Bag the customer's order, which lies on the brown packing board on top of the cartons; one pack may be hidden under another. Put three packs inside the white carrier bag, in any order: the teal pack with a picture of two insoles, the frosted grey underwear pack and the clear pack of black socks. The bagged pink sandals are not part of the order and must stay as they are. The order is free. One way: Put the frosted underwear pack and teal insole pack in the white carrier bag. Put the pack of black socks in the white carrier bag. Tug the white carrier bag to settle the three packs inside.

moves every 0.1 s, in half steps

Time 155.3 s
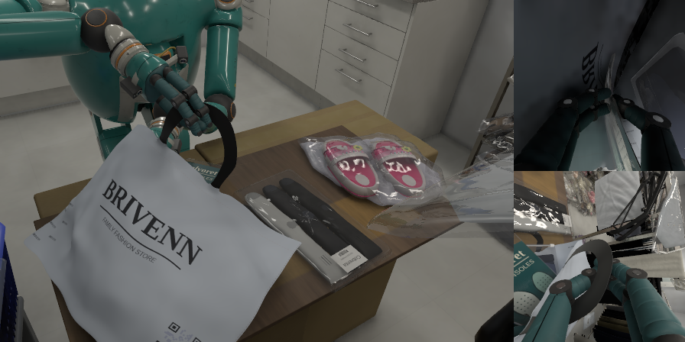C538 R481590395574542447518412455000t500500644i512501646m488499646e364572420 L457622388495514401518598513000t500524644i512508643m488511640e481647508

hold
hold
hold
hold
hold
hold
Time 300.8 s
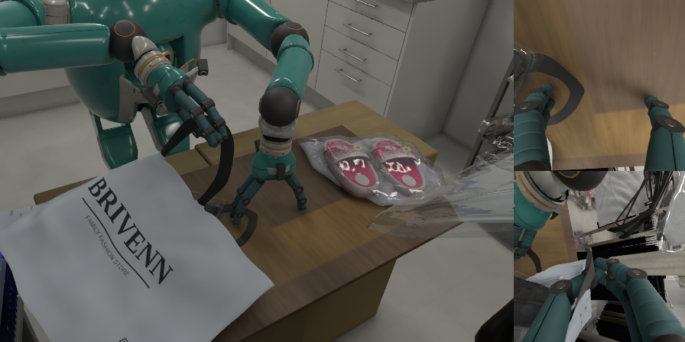C538 R487596396570542442515412454000t500500644i512500645m488499646e373575418 L512653414497600493595505531126t500575645i512426647m488426646e523591492

Lt500499501
hold
hold
hold
hold
hold
hold
hold
Lt500499500
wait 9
L496490500t500496500i500503500m500504500
R502500502 L494482500500502502500t500494500i500505500m500506500
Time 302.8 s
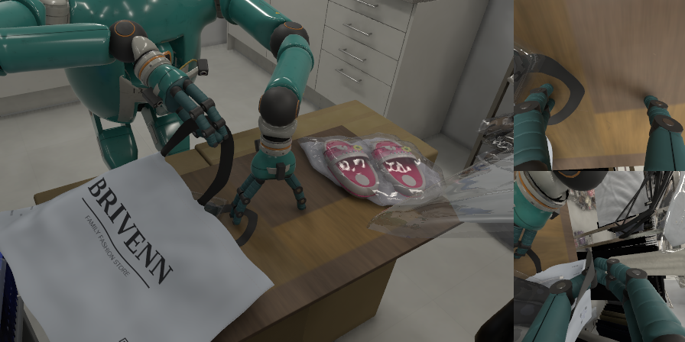C538 R487597396570542442515412454000t500500644i512500645m488499646e373575418 L511652414497600493595505531126t500574646i512427647m488427646e524591492

R504500502 L496478498498502502500
R506500504 L496480498498500502500t500496500i500504500m500505500
L496480500498500504500t500496500i500504500m500505500
R502500502 L496482500498500504500i500504500m500505500
R504500502 L496488500496500504500t500497500i500504500m500505500
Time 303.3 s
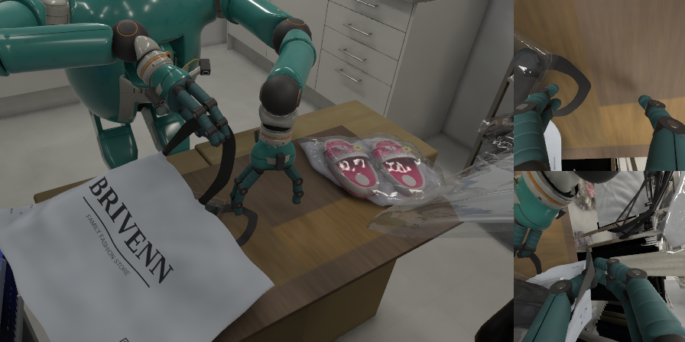C538 R488597397570542442515412454000t500500644i512500645m488499646e374575418 L510647414494599492595508530114t500566646i512435647m488436647e525589493

R504500502 L494494498496500504500t500498500i500504500m500505500
R504500502 L494500500496500506500t500497500m500505500
R504500502 L494500500496500506500t500497500i500503500m500505500
R504500504 L496498500498500506500t500497500i500503500m500505500
R504500504 L496498500498500506500t500497500i500503500m500505500
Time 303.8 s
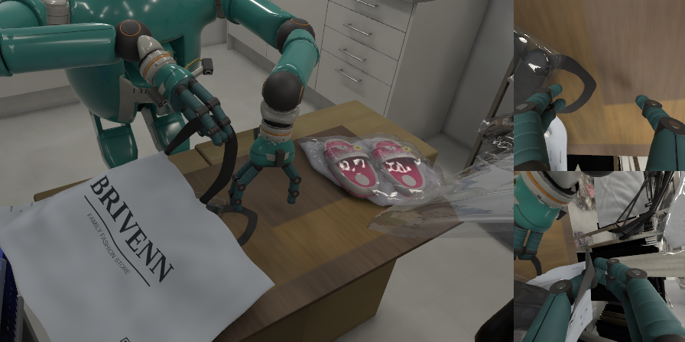C538 R489597397570542442515412454000t500500644i512500645m488499646e375575418 L509645414489599489594514530103t500562646i512440647m488443647e527589494

L496500500496502506500t500497500i500503500m500505500
R504500502 L496498500494502506500t500497499i500504499m500505500
R504500502 L496498498496500506500t500497499m500505500
R504500502 L496498498496500506500t500496500i500504500m500505500
L496498500496500508500t500496500i500505500m500505500
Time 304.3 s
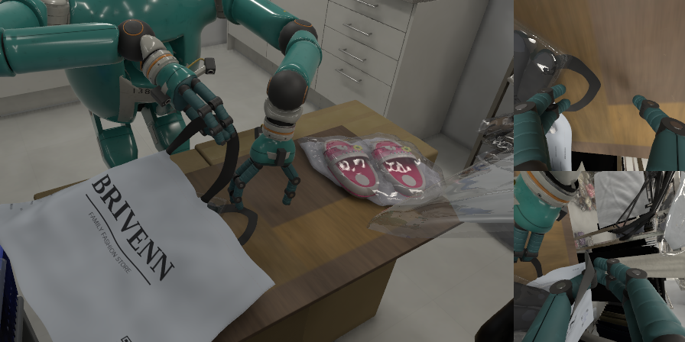C538 R490597398570542442515412454000t500500644i512500645m488499646e376576418 L507645413484598485594520529094t500558645i512444646m488449646e529591496

L496498500494500508500t500496500i500506500m500505500
L496500500494500506500t500496500m500505500
L494500500496502506500t500496500i500505500m500505500
L496498500496502508500t500496500i500506500m500505500
L496500500494500508500t500496500m500505500
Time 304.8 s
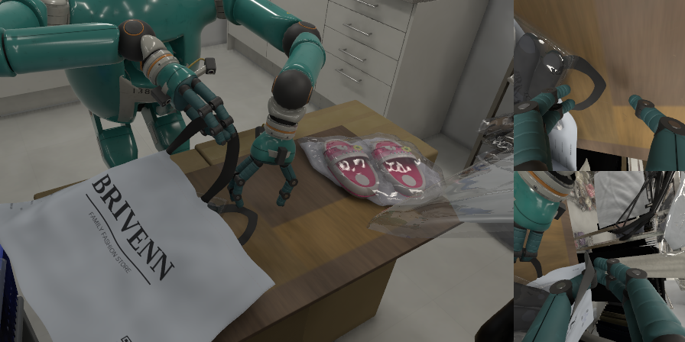C538 R490597398570542442515412454000t500500644i512500645m488499646e377576418 L506644413476595481592528527080t500551645i512452646m488457646e532592498

L496500500494500508500t500496500i500505500m500505500
L496500500494500508500t500496500i500505500m500505500
L494500498494502510500t500496500i500505500m500505500
L494500500494502510500t500496500i500505500m500505500
L496500500494500508500t500496500i500505500m500505500
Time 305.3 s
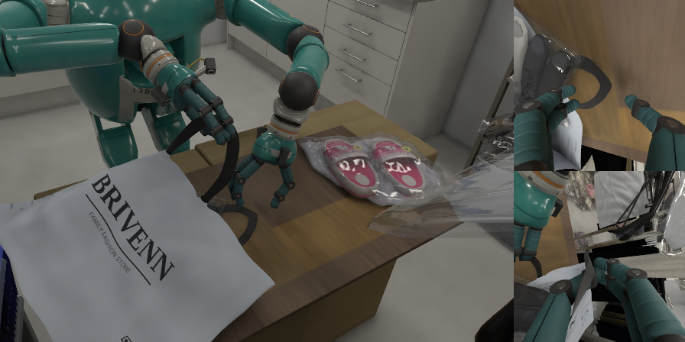C538 R490597398570542442515412454000t500500644i512500645m488499646e376576418 L504644413468592476589538524067t500546645i512459646m488464646e534595501

L496500500494500508500t500495500i500505500m500505500
L496502500494502510500t500495500i500505500m500505500
L496502500494502510500t500495500i500505500m500505500
L496502498492500510500t500495500i500505500m500505500
L496502500492500510500t500495500i500505500m500505500
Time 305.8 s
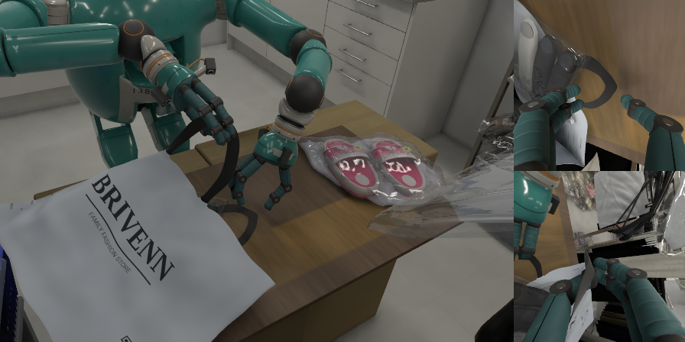C538 R490597398570542442515412454000t500500644i512500645m488499646e376576418 L503644413460587471586547522053t500539645i512466646m488471647e536599504

L496502500494502510500t500495500i500505500m500505500e508506512
L496500500494502510500t500495500i500505500m500505500
L496502500494500510500t500495500i500505500m500505500
L494504500492500510500t500495500i500505500m500505500
L494504500492502510500t500495500i500505500m500505500
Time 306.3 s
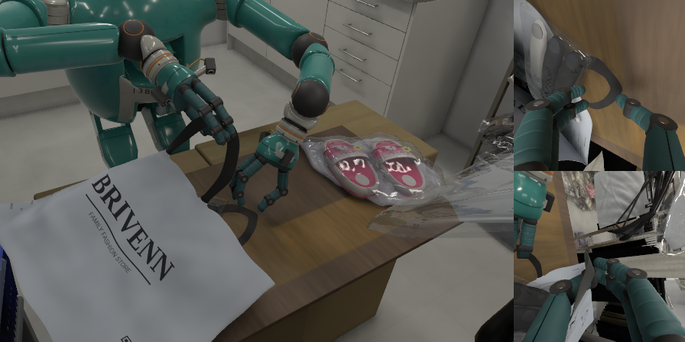C538 R490597398570542442515412454000t500500644i512500645m488499646e376576418 L502644413452581466581556518039t500532645i512473646m488478646e539602507

L496504500494502510500t500495500i500505500m500505500
L496506500494500510500t500495500i500505500m500505500
L496508500492500510500t500495500i500505500m500505500
L496508500492500510500t500495500i500505500m500505500
L496508500492502512500t500496500i500505500m500505500
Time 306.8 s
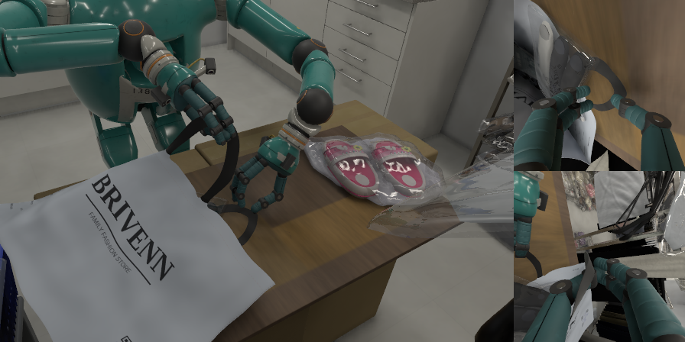C538 R490597398570542442515412454000t500500644i512500645m488499646e376576418 L501646413444573461575564514025t500525645i512480646m488485647e539607509

L494510498492502512500t500496500i500505500m500505500
L494510498492502510500t500496500i500505500m500505500
L490512498t500496500i500505500m500505500
L484518498t500496500i500505500m500505500
L478514497500500502500t500496500i500505500m500505500
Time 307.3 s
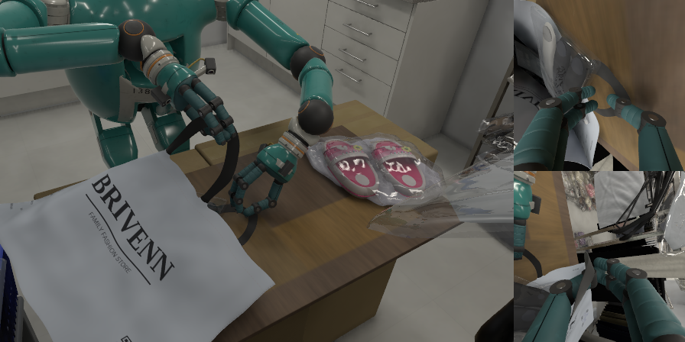C538 R490597398570542442515412454000t500500644i512500645m488499646e376576418 L498649412439567458570570510012t500519645i512487647m488492647e538612511

L476508497t500496500i500505500m500505500
L472504497t500496501i500505500m500505500
L468502495t500497501i500505500m500505500
L468500495t500496501i500505500m500504500
L470500495t500495500i500504500
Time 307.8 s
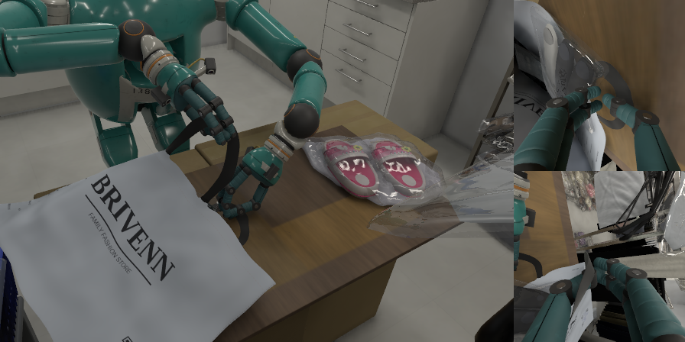C538 R490597398570542442515412454000t500500644i512500645m488499646e377576418 L490650411438567459570571510000t500512646i512495646m488498647e536613509

L470500495t500494500i500504501
L468500495t500494500i500503501
L468500495t500494500
L470500497t500493499
L470500497t500495497i500503498m500504498e496494492
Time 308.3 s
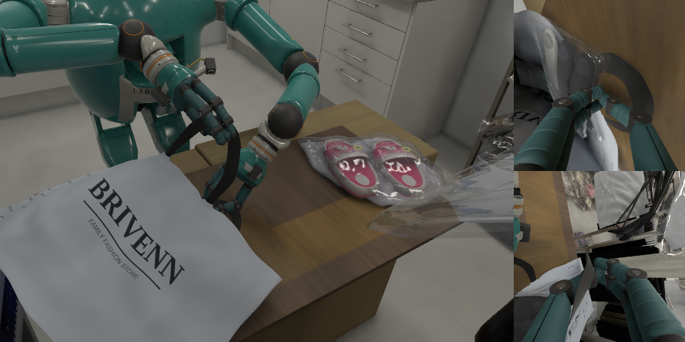C538 R490597398570542442515412454000t500500644i512500645m488499646e377576418 L482650410438567459570571510000t500507647i512498647m488498648e534614507

L470500497t500488494i500509496m500509496
L470500497t500482490i500514493m500515493
L468500497t500477487i500517491m500518490
L468498497
L470500497
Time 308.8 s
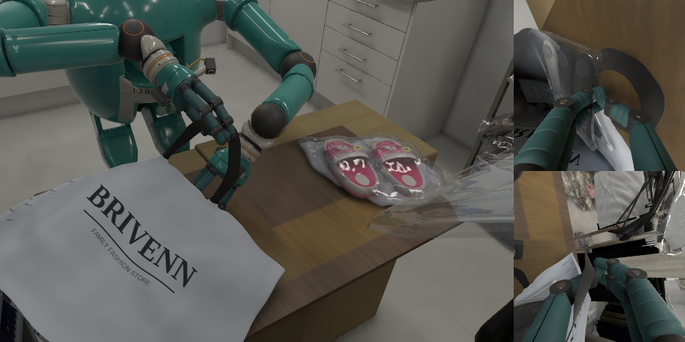C538 R490597398570542442515412454000t500500644i512500645m488499646e376576418 L474650410438567459570571510000t500504645i512501646m488501646e532613505

L470500499t500480488
L470500499
L470500499
L468500497
L468500497
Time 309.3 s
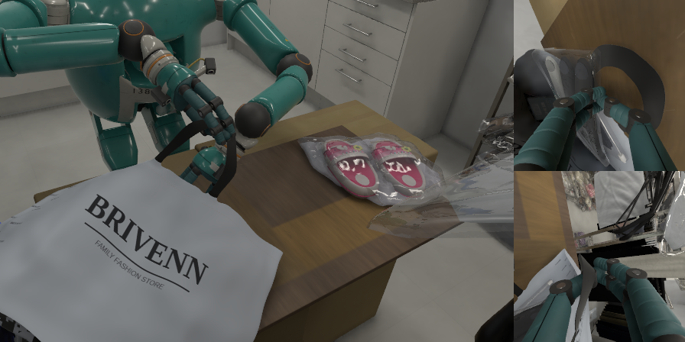C538 R490597398570542442515412454000t500500644i512500645m488499646e376576418 L465650409438567459570571510000t500504645i512501646m488501646e529614503

L472500499
L484500500
L494500500
hold
L500500500498500498500
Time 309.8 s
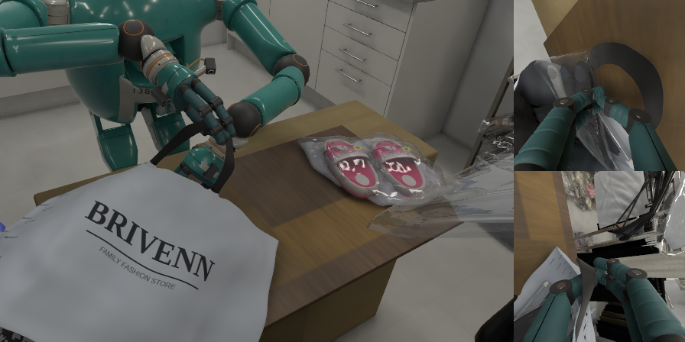C538 R490597398570542442515412454000t500500644i512500645m488499646e376576418 L462649409438567459570571510000t500504645i512501646m488501646e528614501

hold
L500502500500500500500
hold
hold
hold
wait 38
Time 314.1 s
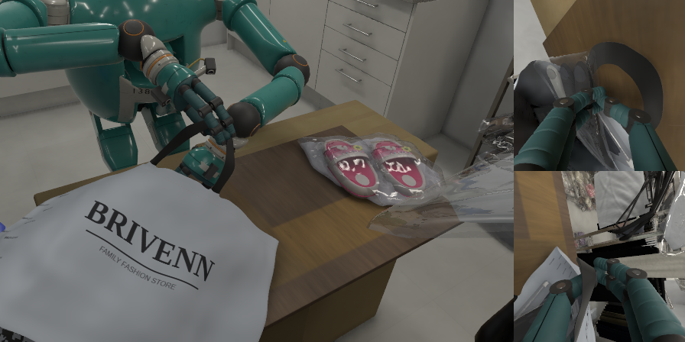C538 R490597398570542442515412454000t500500644i512500645m488499646e376576418 L462650409438567459570571510000t500504645i512501646m488501646e528614502

hold
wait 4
L508492510
L519486517500498500500
L519488519502490502500
L511492518504480504500
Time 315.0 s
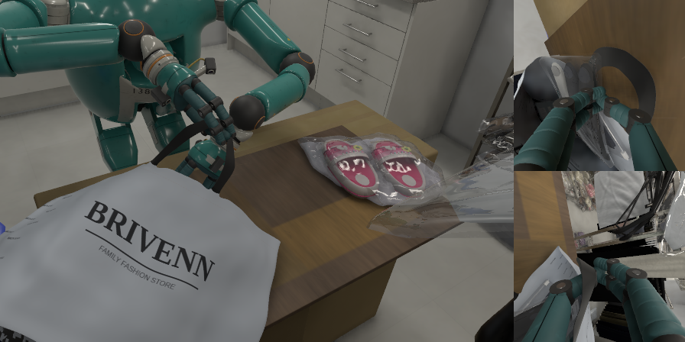C538 R490597398570542442515412454000t500500644i512500645m488499646e376576418 L464648412439567457569571513000t500504645i512501646m488501646e531613504

L504496516506472504500e525488517
L502500516508468504500e520488515
L500498516510466504500
L500500516510464504500t500501500i500495500m500495500
L500500516508464504500t500502500
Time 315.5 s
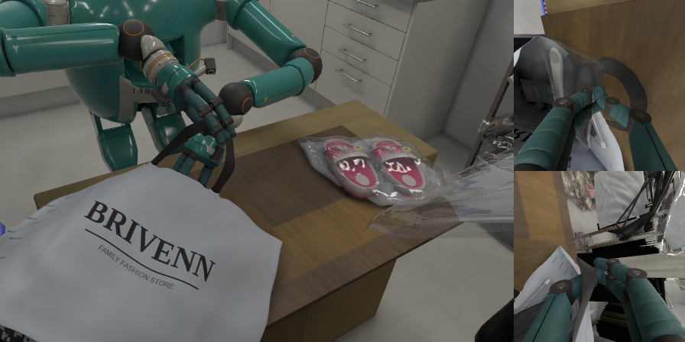C538 R490597398570542442515412454000t500500644i512500645m488499646e376575418 L465647416452570447560571538000t500504645i512500646m488500646e536612508

L500500516508464506500t500502500i500495500m500495500
L498500516508464506500t500500499i500499500m500499500
L498500516508464506500t500498499i500501500m500501500
L498498514508466504500t500497499
L498498514510466504500m500502499
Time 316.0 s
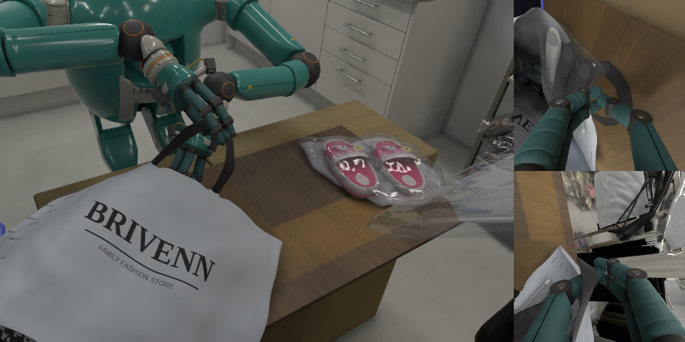C538 R490597398570542442515412454000t500500644i512500645m488499646e376575418 L466647421470573439539568562000t500505645i512497646m488496646e536615509

L498500514510464506500t500498499m500501499e490504490
L500502514508466506500
L502506510504474502500m500501500
L500512506504484502500
L498518504
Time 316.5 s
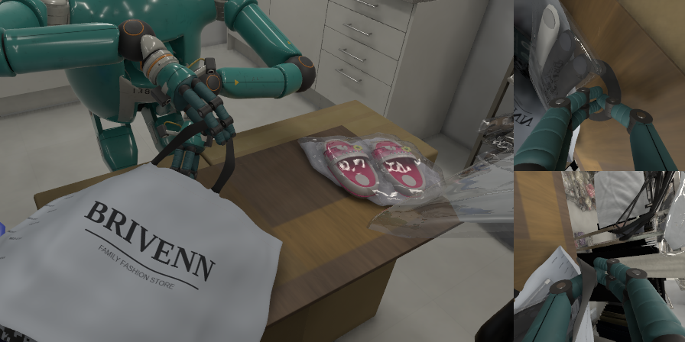C538 R490597398570542442515412454000t500500644i512500645m488499646e376576418 L466649423482577438521564574000t500505645i512497646m488496646e533617507

L500522502
L500522500
L500520500
L500516500t500494498i500508498m500508498
Lt500488495i500515495m500515495
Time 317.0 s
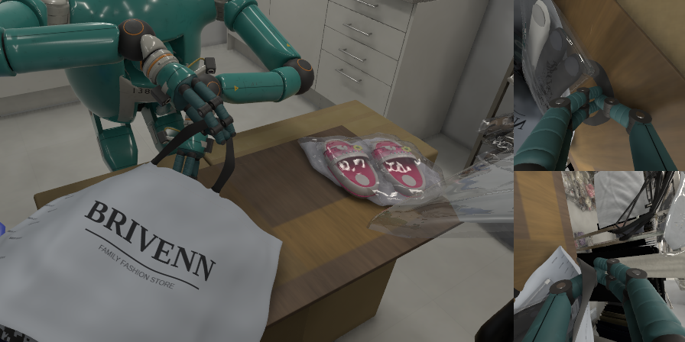C538 R490596398570542442515412454000t500500644i512500645m488499646e376576418 L466653424482576438521565573000t500502643i512496647m488496647e532619508

Lt500482491i500520491m500520491
Lt500483490m500519490
hold
hold
hold
L500510502502500498500
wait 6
R500500500
hold
hold
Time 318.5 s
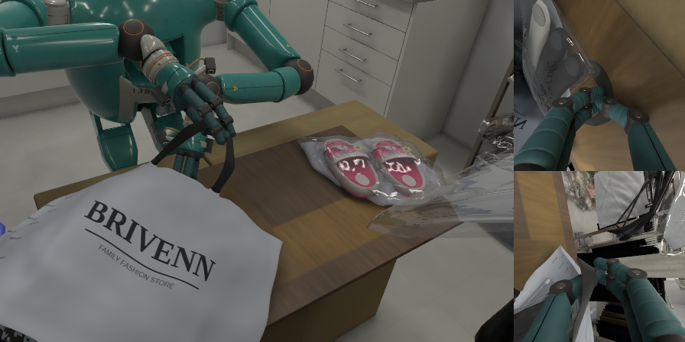C538 R490596398570542442515412454000t500500644i512500645m488499646e376576418 L466653423482576438521565573000t500500643i512498647m488500646e532619508

hold
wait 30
L510510502502502500500
L518510499502504500500
L526510499502506498500
L530510497502508498500
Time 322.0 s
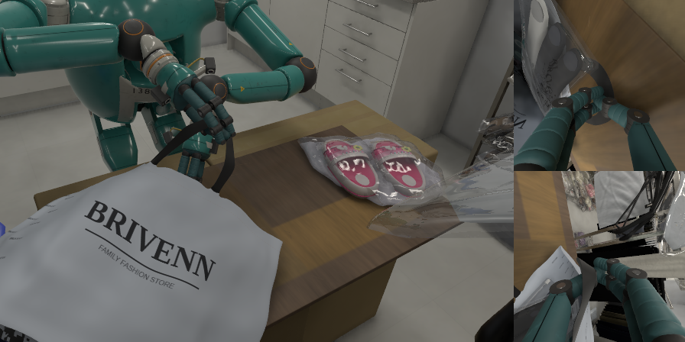C538 R490596398570542442515412454000t500500644i512500645m488499646e376576418 L469653423480576438524565572000t500500643i512498647m488500646e534619510

L536510495502510500500
L540510493504512500500
L544510493504514498500
L546510493502514498500
L546510493502512498500
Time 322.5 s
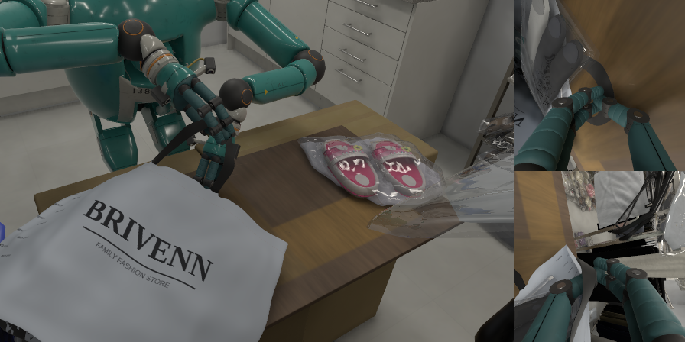C538 R490596398570542442515412454000t500500644i512500645m488499646e376576418 L479653421473576441532565569000t500500643i512498647m488500646e540615514

L546510493502514498500
L546510491502514500500
L546510489502514500500
L546510489502514498500
L544510487502512498500t500485491m500516492
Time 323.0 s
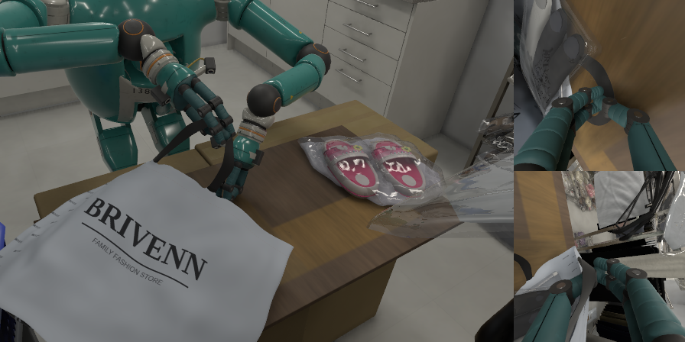C538 R490596398570542442515412454000t500500644i512500645m488499646e376576418 L490653418465576445540565564000t500500643i512498647m488500646e543612517

L544510485502512498500
L544510485504514498500t500484490m500516491
L544510485504514498500t500486492i500517492m500515492
L544510485502514498500t500490494i500514493m500512494
L544510485502514498500t500494497i500510495m500508496
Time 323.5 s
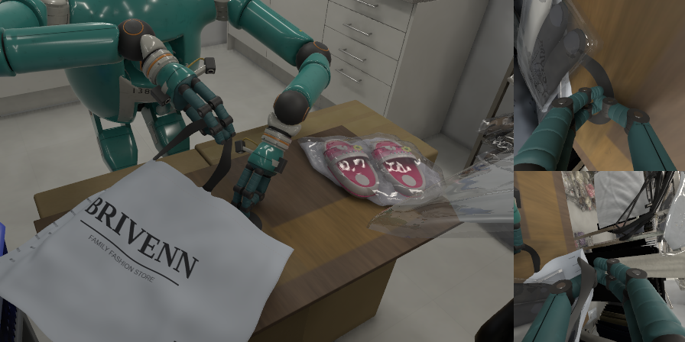C538 R490596398570542442515412454000t500500644i512500645m488499646e376576418 L500653414459576450548565559000t500500644i512498647m488500647e543610515

L542510485502512500500t500498499i500507497m500505498
L542510485502512500500t500498499m500505498
L540510485502512498500
L528508491502508498500t500497499m500507497
Lt500496498i500509496
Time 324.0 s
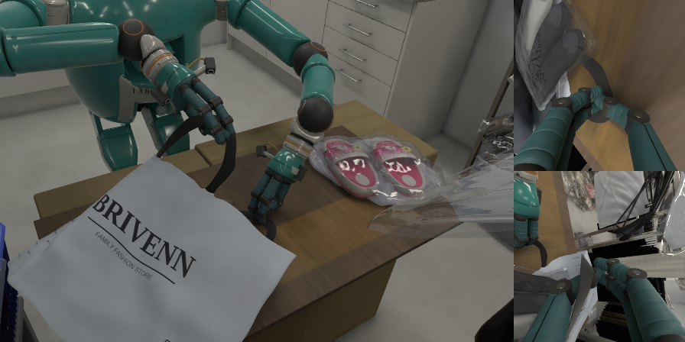C538 R490596398570542442515412454000t500500644i512500645m488499646e377576418 L508653410454576454554565554000t500501644i512497647m488499647e540609511

Lt500495498m500508496
Li500510496m500509496
Lt500494497i500511495
Lt500493496m500510495
Lt500492496i500512495m500511495
Lt500491495i500513494m500511494
Lm500512494
Lt500495497i500510495m500508496
Lt500499500i500507497m500505498
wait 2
Lt500498499
Lt500497498m500506497
Lt500496498i500508496
Lt500498499i500507497m500505498
hold
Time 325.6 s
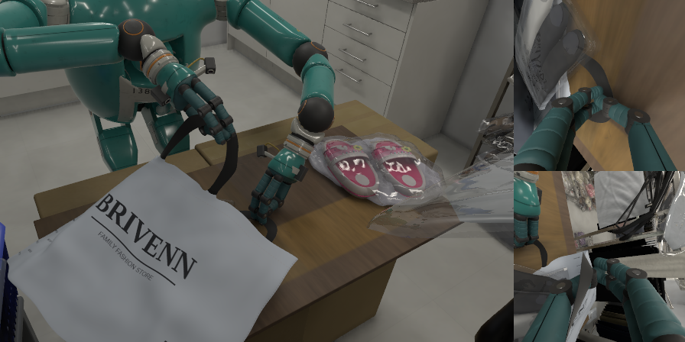C538 R490596398570542442515412454000t500500644i512500645m488499646e376576418 L508653410454576454554565554000t500501644i512497647m488499647e540609511

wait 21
L502510500
hold
hold
hold
hold
hold
hold
hold
hold
hold
R496510496 L510508506500502498500
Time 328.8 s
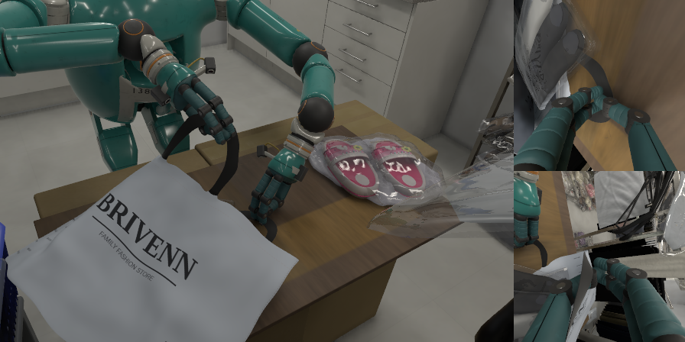C538 R490597398570542442515412454000t500500644i512500645m488499646e376576418 L508653410454576454554565554000t500501644i512497648m488499647e540609511

R490518494 L518508511502504498500
R488522494 L524508515502506498500m500506497
R488522494 L529508521504508498500t500497499i500508496
R488522494 L535508525504508498500t500496498i500509496m500507496
R488522494 L537508525504506496500t500495498i500510496m500508496
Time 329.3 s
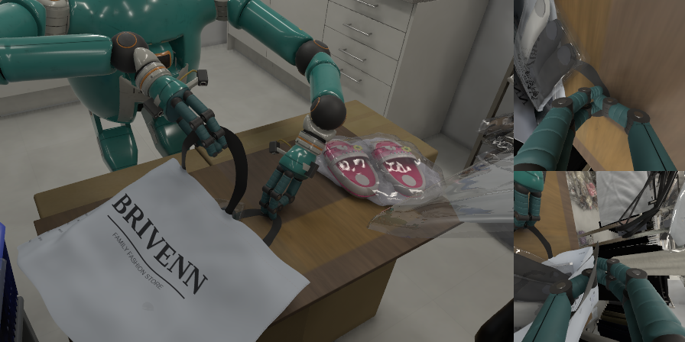C538 R487602397570542442515412454000t500500644i512500645m488499646e373578418 L514653415453577458558563551000t500501644i512497648m488499647e542609514

R488522494 L537508527504506496500t500494497i500511495
R488522494 L535508527504508496500m500509496e512490514
R488520494 L537508527506508496500t500493496i500512494m500510495
R488522494 L537508527506508496500i500513494m500511495
R488522492 L535508527504508496500t500492496
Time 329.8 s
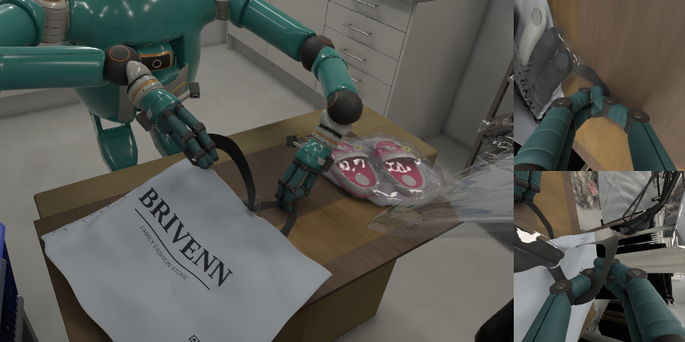C538 R483608396570542442515412454000t500500644i512500645m488499646e369581418 L523653421452580463563560548000t500500643i512497648m488499647e545606517

R488520492 L535508527504506496500t500491495i500514493m500512494
R492514496 L523508517504504498500t500490495m500512494
L510508508t500490494i500515492m500513493
Lt500489494i500515492
Lt500489493i500516492m500514492
Lt500488493i500516492
Lt500487492i500517491m500515492
Lt500487492m500515492
Lt500486492i500518491m500516492
Lt500485491i500518490m500516491
